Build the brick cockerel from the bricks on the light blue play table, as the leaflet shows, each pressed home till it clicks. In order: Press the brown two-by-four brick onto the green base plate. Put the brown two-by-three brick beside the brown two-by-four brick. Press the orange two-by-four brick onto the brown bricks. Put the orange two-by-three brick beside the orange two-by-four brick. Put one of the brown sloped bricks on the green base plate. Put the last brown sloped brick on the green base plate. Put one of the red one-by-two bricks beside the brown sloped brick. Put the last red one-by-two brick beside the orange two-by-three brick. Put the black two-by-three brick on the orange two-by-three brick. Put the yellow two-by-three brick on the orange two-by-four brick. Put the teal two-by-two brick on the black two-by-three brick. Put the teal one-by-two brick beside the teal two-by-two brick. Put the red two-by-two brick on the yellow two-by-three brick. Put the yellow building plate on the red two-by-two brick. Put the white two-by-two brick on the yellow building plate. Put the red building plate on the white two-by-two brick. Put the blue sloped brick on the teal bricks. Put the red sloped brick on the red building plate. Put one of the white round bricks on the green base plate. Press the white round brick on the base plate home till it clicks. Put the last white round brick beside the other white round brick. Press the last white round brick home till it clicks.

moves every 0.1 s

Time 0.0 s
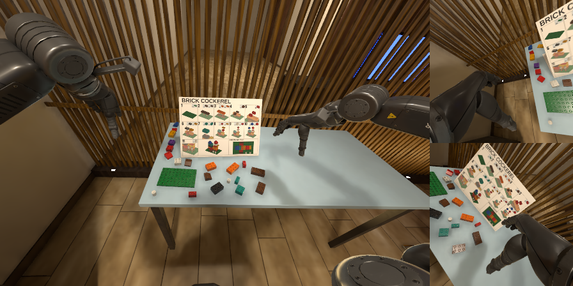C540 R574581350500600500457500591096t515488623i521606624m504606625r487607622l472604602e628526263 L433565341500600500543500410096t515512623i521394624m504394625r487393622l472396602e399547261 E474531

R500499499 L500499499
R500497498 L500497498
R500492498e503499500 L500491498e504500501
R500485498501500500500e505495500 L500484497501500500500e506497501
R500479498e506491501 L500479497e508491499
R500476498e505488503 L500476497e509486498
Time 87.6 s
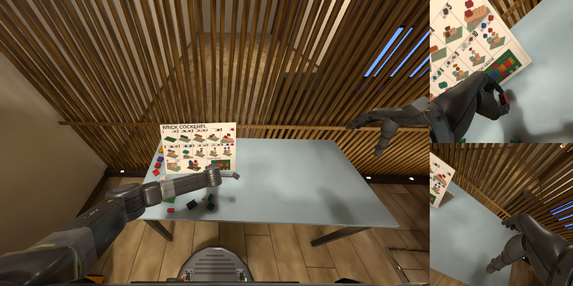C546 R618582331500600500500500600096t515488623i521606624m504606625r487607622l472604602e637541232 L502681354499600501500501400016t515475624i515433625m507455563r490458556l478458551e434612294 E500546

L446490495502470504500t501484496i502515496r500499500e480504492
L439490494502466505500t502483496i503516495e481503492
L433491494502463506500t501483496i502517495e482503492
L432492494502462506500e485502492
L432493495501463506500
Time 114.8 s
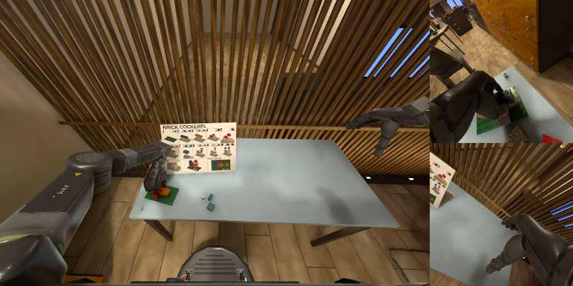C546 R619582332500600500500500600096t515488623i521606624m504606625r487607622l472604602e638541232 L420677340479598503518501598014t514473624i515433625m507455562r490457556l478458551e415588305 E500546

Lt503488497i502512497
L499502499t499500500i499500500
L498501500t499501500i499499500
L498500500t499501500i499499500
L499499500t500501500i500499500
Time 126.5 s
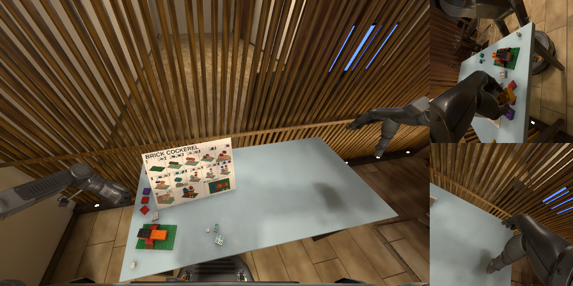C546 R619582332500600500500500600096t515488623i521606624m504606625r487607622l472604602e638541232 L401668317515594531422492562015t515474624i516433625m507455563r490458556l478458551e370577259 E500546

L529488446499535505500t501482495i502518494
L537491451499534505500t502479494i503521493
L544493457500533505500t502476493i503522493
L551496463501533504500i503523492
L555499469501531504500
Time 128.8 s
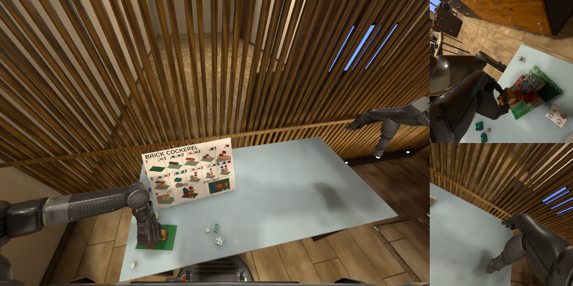C546 R619582332500600500500500600096t515488623i521606624m504606625r487607622l472604602e638541232 L444672285524596515505483598015t515474624i515433625m507455562r490457556l478458551e377587269 E500546

L501508500499502501500t501486496i502514496
L500509500
L499506500
Lt501485496i502515496
L498501501t501481495i502518495
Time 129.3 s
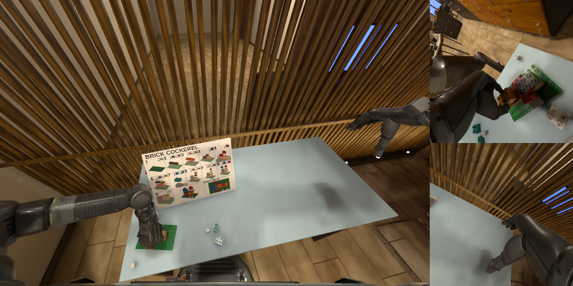C546 R619582332500600500500500600096t515488623i521606624m504606625r487607622l472604602e638541232 L444675285524596514507484598015t515474624i515433625m507455562r490457556l478458551e379589270 E500546

L497500501i503519494
L496500502t502481495
L496499504499500499500t502482495i503517495
L497500505497500498500
L497501505494500494500
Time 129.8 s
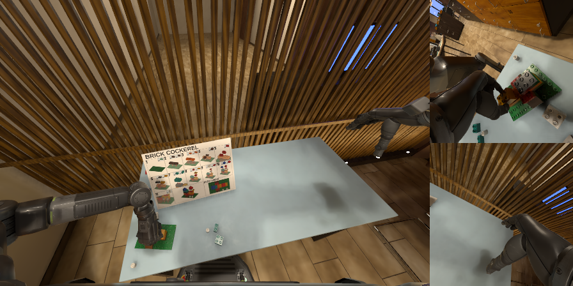C546 R619582332500600500500500600096t515488623i521606624m504606625r487607622l472604602e638541232 L442675286526596511507487599015t515474624i516433625m507455562r490457556l478458551e379588270 E500546

L496502505491500491500
L495503505489500490500
L496503504489500490500
L497504503493500493500
L497504502t503479494i503521493
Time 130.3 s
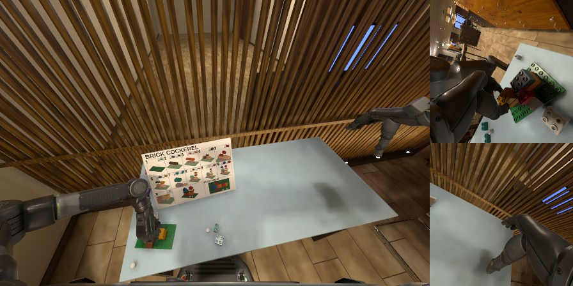C546 R619582332500600500500500600096t515488623i521606624m504606625r487607622l472604602e638541232 L441676288539592497505501600015t515474624i516433625m507455562r490457556l478458551e380590271 E500546

L498505501t504467487i505532486m500500501r500500501
L497507500t505463484i506537482
L496510500t505463484
L496512500r500500499
L496511500m500500499
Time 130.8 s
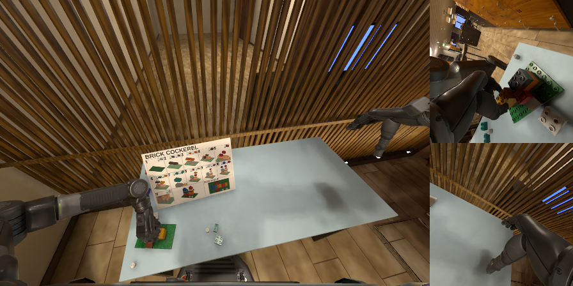C546 R619582332500600500500500600096t515488623i521606624m504606625r487607622l472604602e637541232 L441677288540591497505501600014t514472624i515433625m507455563r490457556l478458551e380591271 E500546

L496509501t505466486i506534485
L498505501t505473491i505528490
L499502500t504478493i504524492
L499502500t504482495i503521494r500499500
Lt502484496i501518495
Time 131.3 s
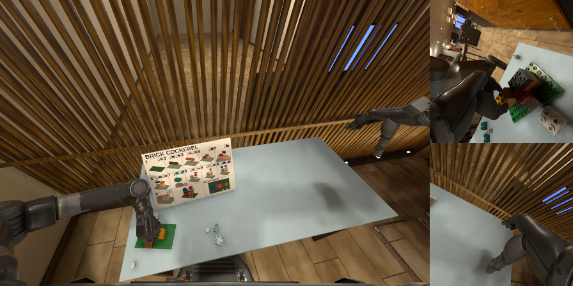C546 R619582332500600500500500600096t515488623i521606624m504606625r487607622l472604602e638541232 L441677288540592497505501600014t513472624i515432626m507455562r490457556l478458551e380591271 E500546

Lt502486496i502517495
Li502516496
Lt503483496i503519495
L499501501t502491498i502510498
Lt500500501i500501500
L499500500t500501500i500499500
Lt500502500i500499500
L500499500i500499500
Lt500502500i500498500
L500494500t501505500i500495500m500501504r500502503l501502502
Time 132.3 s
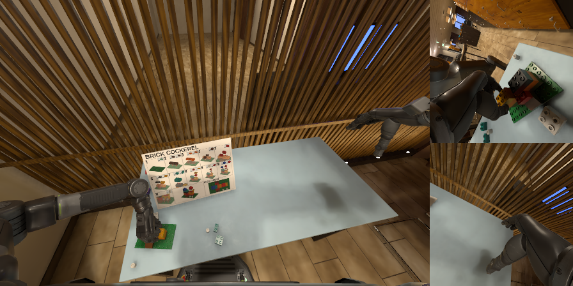C546 R619582332500600500500500600096t515488623i521606624m504606625r487607622l472604602e638541232 L441677288540592497505501600019t513476624i514429626m507455562r490457556l478458551e380591271 E500546

L499488500i501496499m500502507r500501503l501502503
L501483500500499500500t502504500m500501508r500502506l500502506
L506483500500496501500m500500506r500501504
L517486499500491503500m500500505r500500504l500501503
L529491498500484505500i500501500r500500502l501500502e503500505
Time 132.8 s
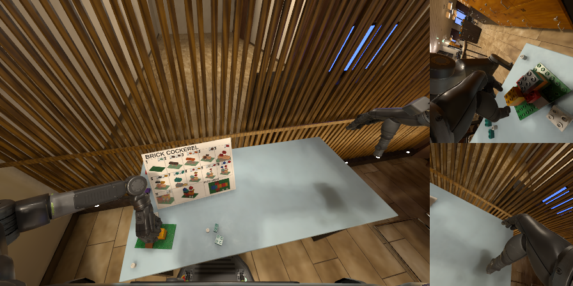C546 R619582332500600500500500600096t515488623i521606624m504606625r487607622l472604602e638541232 L444670288538593500500501600025t515481624i515425625m507456572r490459563l478461557e379588270 E500546

L542496497499477507500r500500502l501500502
L554499497498471509500r500500502
L562501496496466510500l500500501
L568503496495463510500r500501501
L569505497494462510500r500501501
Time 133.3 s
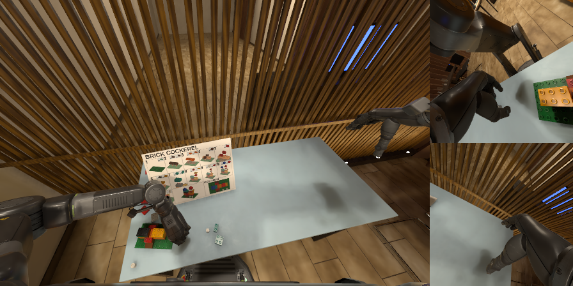C546 R619582332500600500500500600096t515488623i521606624m504606625r487607622l472604602e638541232 L471671287519598510451501587025t515481624i515426625m507457574r490459565l479461559e387596277 E500546

L569506497493461509500e538529519
L565508497492463508500
L559509498492467506500
L547510499493473504500
L534511500495479503500
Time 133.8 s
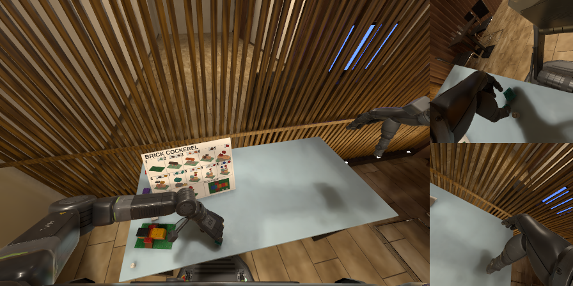C546 R619582332500600500500500600096t515488623i521606624m504606625r487607622l472604602e637541232 L501674285501600502411500545025t515481624i515426625m507457574r490460566l479461559e406610283 E500546

L520510500497487501500
L508505500499494500500
hold
hold
hold
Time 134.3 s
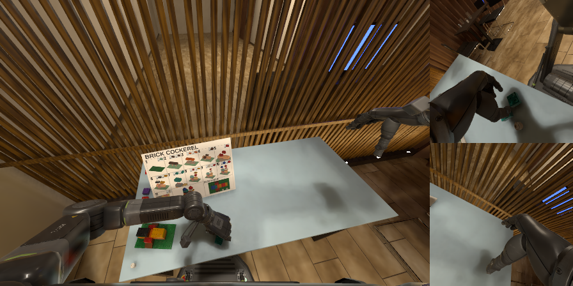C546 R618582332500600500500500600096t515488623i521606624m504606625r487607622l472604602e638541232 L506677285500600500406500534025t515481624i515426625m507457574r490460566l479461559e410614282 E500546

hold
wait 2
L499509496500501500500
L499519493
L499524494
L499522497t500498500i500501500
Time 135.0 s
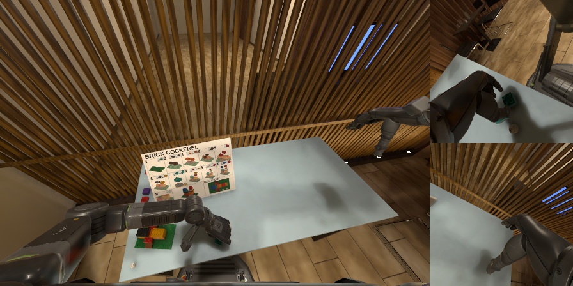C546 R619582332500600500500500600096t515488623i521606624m504606625r487607622l472604602e638541232 L506683283500600500406500535025t515481624i515426625m507457574r490460566l479461559e411616280 E500546

L499515500t500496500i500503500
L499508500t500496500
Lt500496500i500503500
Lt500497500i500503500
Lt500497500i500503500
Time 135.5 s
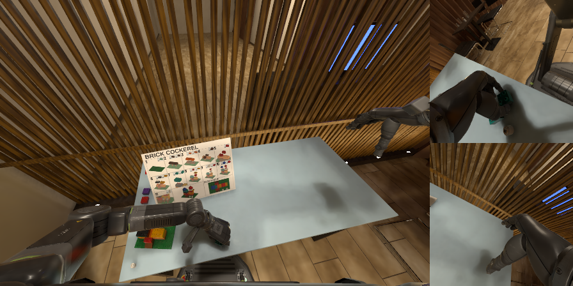C546 R619582332500600500500500600096t515488623i521606624m504606625r487607622l472604602e638541232 L506688283500600500406500535017t515475624i515430625m507457574r490460566l479461559e412617279 E500546

Lt500497500i500503500
Lt500501500i500499500
L499495500t501486497i502514497m500500499r500500498l500500499
L498487500t503472490i504527490m500500497r500500497l501500497
L494481501t504463484i505535484r500500497
L487478502499499500500i505534485m500500497r500500497l501499497
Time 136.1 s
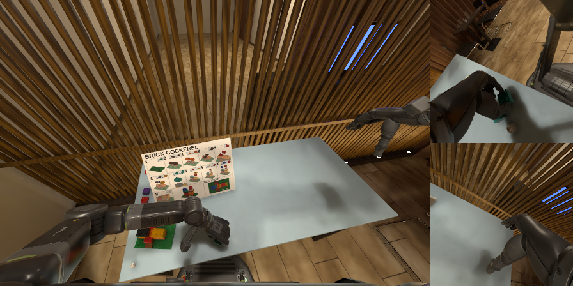C546 R619582332500600500500500600096t515488623i521606624m504606625r487607622l472604602e637541232 L505683283500600500406500535013t515472624i517432625m507457571r490460563l479461557e410616280 E500546

L475477502498498499500i505535484m500500497r500500497
L463478504497496499500i505534485m500500497r500500497l500500498
L451479505496495498500t504469488i505531488m500500497r500500497l500500498
L443481505495494498500t503474490i505526490m500500497l500499498
L438483505495493497500t502478493i504523493m500500497r500499497l500499498
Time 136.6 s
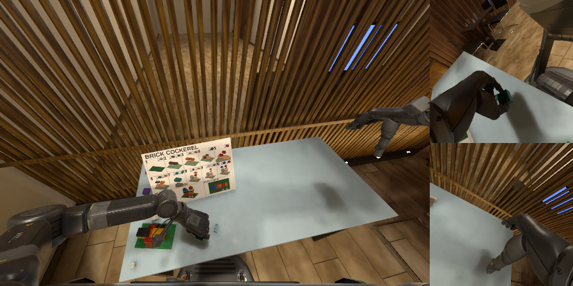C546 R619582332500600500500500600096t515488623i521606624m504606625r487607622l472604602e638541232 L483672285503600494404504527013t515472624i517432625m507456566r490460559l479460553e392605274 E500546

L437485506495493497500t502481494i502520494m500500497l500499498
L437488506495493497500t502483495i501518495
L437489506495494498500t502484495i502517495m500499498r499499499l500499499
L436491507495493498500t502484496
L434492506495493497500t502481495i503520494m500499499r500499499
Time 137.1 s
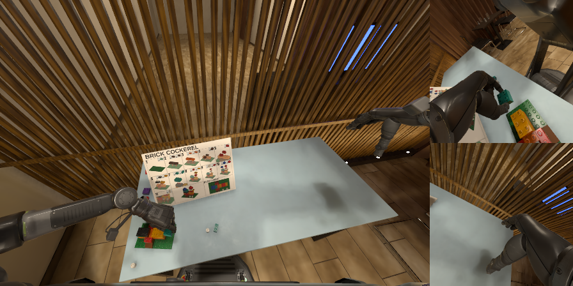C546 R619582332500600500500500600096t515488623i521606624m504606625r487607622l472604602e638541232 L452666288509599487402511514014t515473624i515432625m507456563r490458557l478458551e373587259 E500546

L437494505496493497500t502476492i503524492r500498499
L440495506496494497500t503475491i504525491
L447497506496494497500t503474491
L458500504497495498500t503475492i504525492
L470504503498497499500i502526491
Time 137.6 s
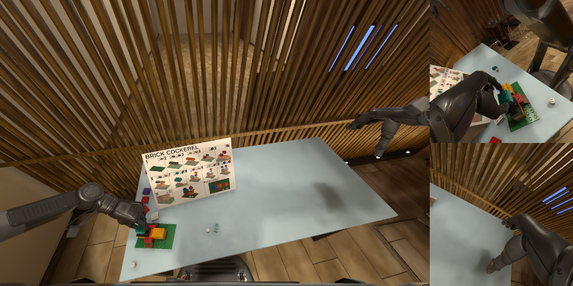C546 R619582332500600500500500600096t515488623i521606624m504606625r487607622l472604602e638541232 L426664290516597483401516503014t515472624i517432625m507455563r490457556l478458551e367576249 E500546

L482508502499498499500e500498502
L491508501t503476492i502524492e501501503
L496504501t502478493i502521493
Lt502480494i502519494
L500500500t502482495i503517495
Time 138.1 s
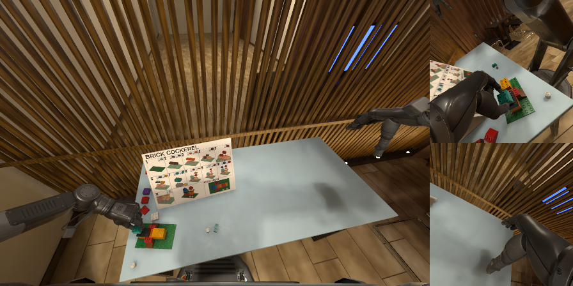C546 R619582332500600500500500600096t515488623i521606624m504606625r487607622l472604602e638541232 L422667290517597482402517502014t515473624i515432625m507455563r490457556l478458551e367576249 E500546

Lt502484496i503516496
Li503515496
Lt502484496i502515496
hold
hold
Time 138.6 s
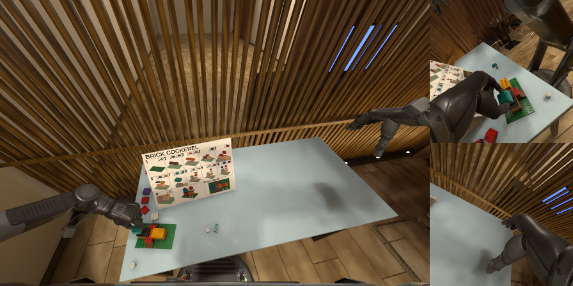C546 R619582332500600500500500600096t515488623i521606624m504606625r487607622l472604602e638541232 L422667290516597482401517502015t516473624i515432625m507455563r490457556l478458551e367576249 E500546

L500504500499500499500t501484496
L500509500499501499500
L500510500
L500506501
L500503501
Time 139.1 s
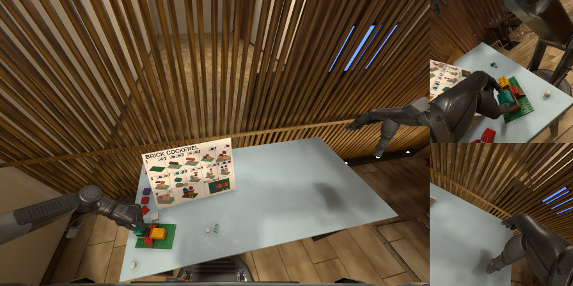C546 R619582332500600500500500600096t515488623i521606624m504606625r487607622l472604602e638541232 L422671290517597481402518503015t515473624i515432625m507455563r490457556l478458551e368579250 E500546

L502501500
L503500499
L504500498
L503500497501498501500
L502500496502496502500
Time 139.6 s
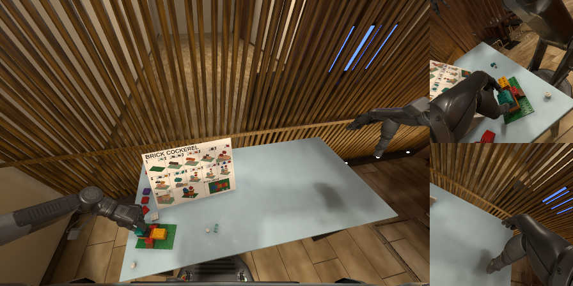C546 R619582332500600500500500600096t515488623i521606624m504606625r487607622l472604602e638541232 L423671290517597482402517502015t515473624i515432625m507455563r490457556l478458551e368579250 E500546

L502501496504494505500
L503501496506494508500
L503501496507501508500
L502501497507509506500
L501501498507513504500
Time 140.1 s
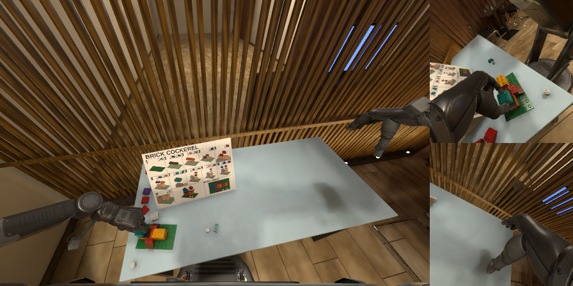C546 R619582332500600500500500600096t515488623i521606624m504606625r487607622l472604602e638541232 L424671288505600493400506505015t515473624i515432625m507455563r490457556l478458551e367574247 E500546

L500500499506512503500
L501501499504504503500
L501501499503496503500
L501502499502493502500
L500504500501494501500t500480494i503519495
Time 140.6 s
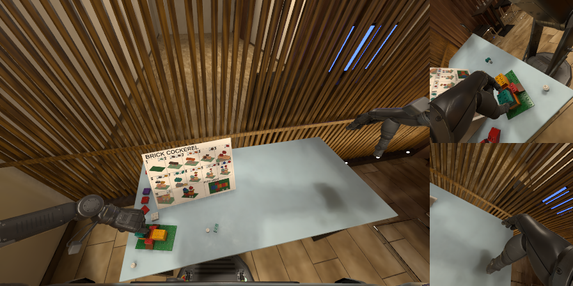C546 R619582332500600500500500600096t515488623i521606624m504606625r487607622l472604602e638541232 L424671288501600499400501506015t515473624i515432625m507455563r490457556l478458551e366573247 E500546

L500505501t502469488i505530488m500500501r500500501
L500506501t504462483i506536483
L500508500
L500508500i505537483m500500499r500500499
L500508501t504462483
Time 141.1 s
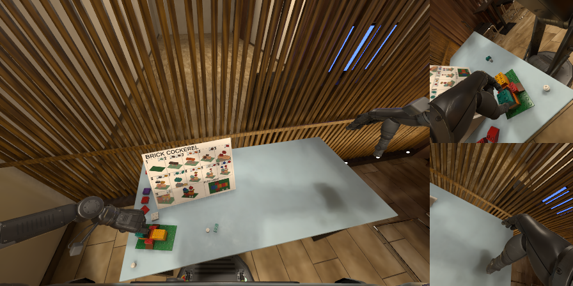C546 R619582332500600500500500600096t515488623i521606624m504606625r487607622l472604602e638541232 L424672288500600500400501504013t515472624i516433625m507455563r490457557l478458551e366573247 E500546

L500507501t504464485i505534485
L500505501t503469488i504529488
L500503501t503473491i504526491
Lt502476492i502523492
L500503499t501477493i500522493
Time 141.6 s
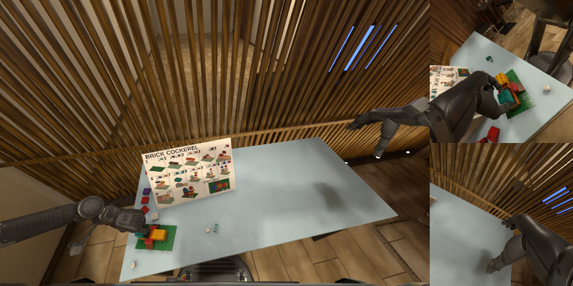C546 R619582332500600500500500600096t515488623i521606624m504606625r487607622l472604602e638542232 L424672288500600500400500504014t516473624i517433625m507455562r490457556l478458551e366573246 E500546

Li501521493
Lt502478493i503520494
Lt503479494i503519494
L500502501t501489498i501510498
L500501501t499500500i499500500
Lt500501500i500499500
L499500501t500501500i500499500
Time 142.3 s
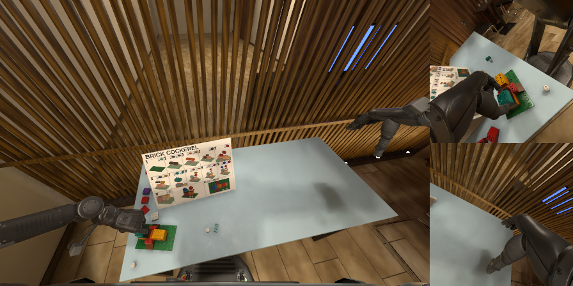C546 R619582332500600500500500600096t515488623i521606624m504606625r487607622l472604602e638541232 L424672288500600499400500504017t514475624i515431625m507455562r490457556l478458551e366573246 E500546

L500499500t500502500i500499500
L500498500t500502500i500498500
L500495500t500506500i500494500m500501504r500501504l501502502
L500488501i500495500m500501506l501503503
L502481501500499500500t501503500i500498500m500500507r500503504l500502505
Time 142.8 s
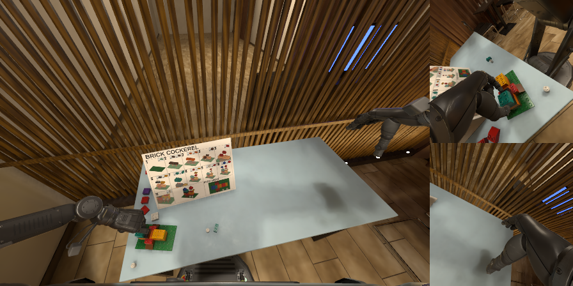C546 R619582332500600500500500600096t515488623i521606624m504606625r487607622l472604602e638541232 L425670287501600499400501504025t514480625i515426625m507456566r490458559l479460553e366572246 E500546

L505477501500497500500m500500506r500501505
L514479502499493500500m500500505r500501505l501501503
L525485504499487500500r500500504l501500502
L535492505500483500500m499500502l501500502
L539498505500481500500
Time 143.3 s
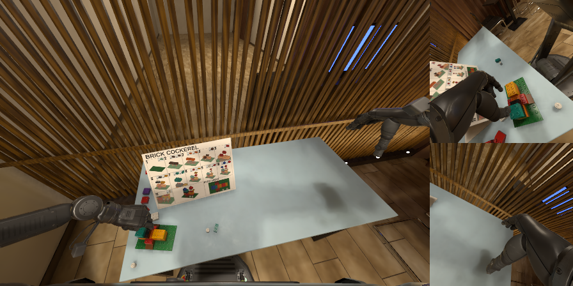C546 R619582332500600500500500600096t515488623i521606624m504606625r487607622l472604602e638541232 L432662288500600499400500491025t515481624i515426625m507456573r490460565l479462558e365569245 E500546

L540500504500480500500m500500501r500500501l500500501
L539502504500480500500
L540504504500480500500l500499501e509534504
L541505505500480500500e514546498
L543507505501478500500e522558491
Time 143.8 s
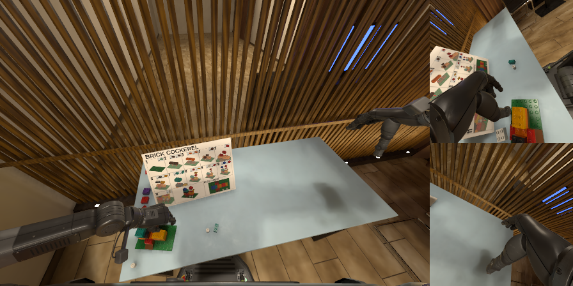C546 R619582332500600500500500600096t515488623i521606624m504606625r487607622l472604602e638541232 L454663290500600498410499456025t515481624i515426625m506456574r490460566l479461559e370584247 E500546

L551510506501474500500e536573487
L558513507501470500500
L563514508500467501500
L562516508500467501500
L558517506500470501500
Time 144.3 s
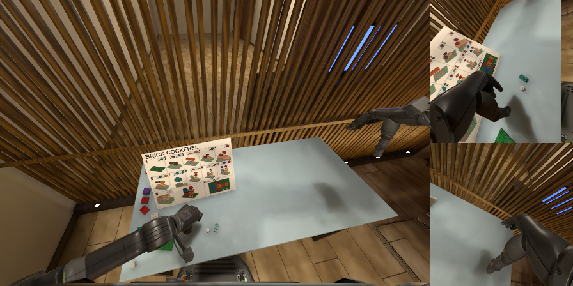C546 R619582332500600500500500600096t515488623i521606624m504606625r487607622l472604602e638541232 L483670293501600499443499418025t515481624i515426625m506456574r490460566l479461560e398623240 E500546

L550517505501475501500
L538516503501482501500
L525514502500487501500
L512509502
hold
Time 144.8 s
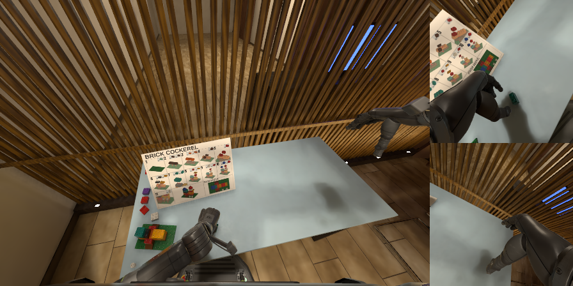C546 R618582332500600500500500600096t515488623i521606624m504606625r487607622l472604602e637541232 L500677295499600499470499405025t515481624i515426625m506456574r490460566l479461560e424635233 E500546

hold
hold
hold
hold
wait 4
L498500502
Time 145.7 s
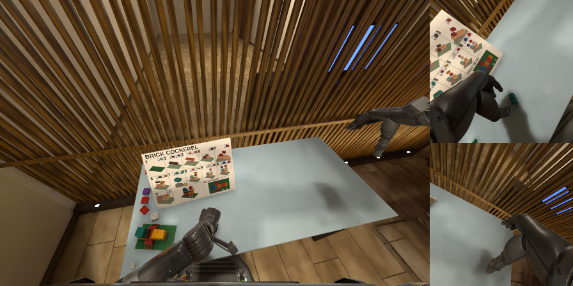C546 R618582332500600500500500600096t515488623i521606624m504606625r487607622l472604602e637541232 L500677295499600499470499405025t515481624i515426625m506456574r490460566l479461560e424635233 E500546

hold
hold
hold
L504510501501499499500e502501501
L507520501
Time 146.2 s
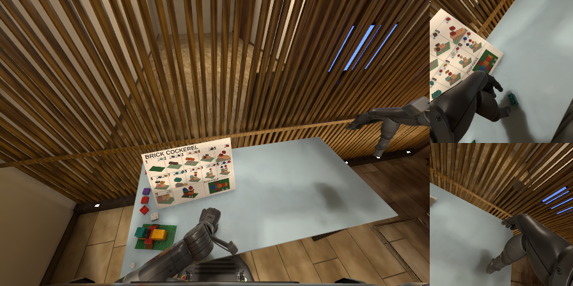C546 R618582332500600500500500600096t515488623i521606624m504606625r487607622l472604602e637541232 L501680295500600500471500404025t515481624i515426625m506456574r490460566l479461560e424635234 E500546

L506524501
L503522501t500497500i500502500
L500515500t500495500i500505500
L499508500t500495500
Lt500495500i500505500
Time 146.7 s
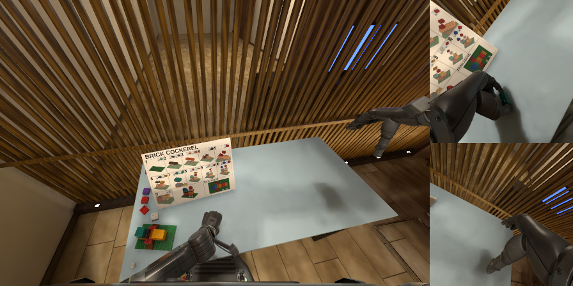C546 R618582332500600500500500600096t515488623i521606624m504606625r487607622l472604602e637541232 L502688295500600500471500404019t515477624i515430625m506456574r490460566l479461560e426636233 E500546

Lt500496500i500504500
Lt500490498i501510498m500500499r500500499l500500499
Lt502476492i504524492m500500497r500500497l500500497
Lt503466486i505533486
L499495501t503472490i504528489m500500497r500500497l501500497
L499487501i503530488m500500497r500500497
